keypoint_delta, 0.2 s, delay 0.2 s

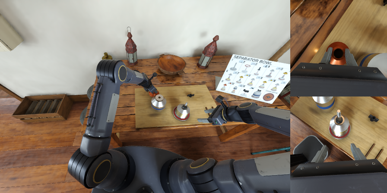R 343 592 294, -36 86 37, 72 0 70, 72. L 77 702 583, 45 84 28, 53 0 -85, 38. Base. Camera 754, 0 81 59, 100 0 0

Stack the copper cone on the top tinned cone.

R500500500500500500500500500 L504454498495501502512501485 B500500500
